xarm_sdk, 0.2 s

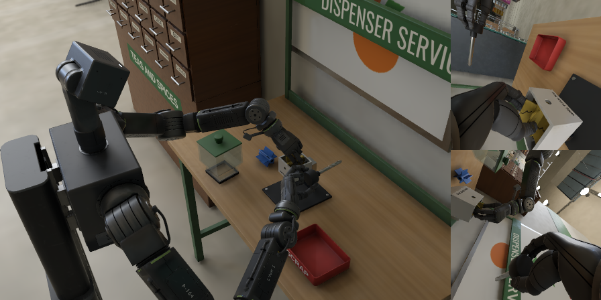R 561 -150 1047, 99 14 0, -13 90 41, 33, tips 14 16 105, 20 61 105, 5 62 105, -9 36 47, -18 35 43. L 645 66 924, 48 4 -88, -8 100 0, 18, tips 13 -25 104, 19 -54 105, 5 -57 105, -9 -34 51, -18 -34 46. Base. Camera 1 -973 1945, 29 73 -62, 91 -42 -7
right.set_servo_cartesian([560.9, -149.5, 1047.5, 90.1, 65.9, 98.3])
right.set_gripper_position(351)
right.move_thumb(13.6, 15.8, 104.5)
right.move_index(19.7, 61.5, 105.4)
right.move_middle(5.1, 61.9, 105.2)
right.move_ring(-8.7, 35.8, 47.1)
right.move_little(-18.3, 35.1, 42.5)
left.set_servo_cartesian([644.8, 65.6, 924.3, 179.8, 28.6, -175.5])
left.set_gripper_position(191)
left.move_thumb(12.8, -25.0, 103.9)
left.move_index(19.4, -54.3, 104.6)
left.move_middle(4.9, -57.1, 104.7)
left.move_ring(-8.6, -34.3, 51.1)
left.move_little(-17.9, -33.9, 46.1)
base.move(0.0, 0.0, 0.0)

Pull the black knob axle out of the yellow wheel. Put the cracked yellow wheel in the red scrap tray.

right.set_servo_cartesian([560.8, -149.7, 1047.6, 90.0, 65.9, 98.3])
right.set_gripper_position(195)
right.move_thumb(15.2, 45.7, 94.4)
right.move_index(18.7, 45.7, 101.4)
right.move_middle(4.8, 46.4, 99.4)
right.move_ring(-9.0, 35.2, 47.0)
right.move_little(-18.0, 35.1, 42.4)
left.set_servo_cartesian([644.7, 65.6, 944.1, 180.0, 28.7, -175.5])
left.set_gripper_position(34)
left.move_thumb(13.7, -36.7, 100.7)
left.move_index(19.4, -49.3, 103.6)
left.move_middle(4.7, -48.7, 102.3)
left.move_ring(-8.6, -34.8, 49.1)
left.move_little(-17.2, -34.3, 45.3)
base.move(-0.1, 0.1, 0.0)
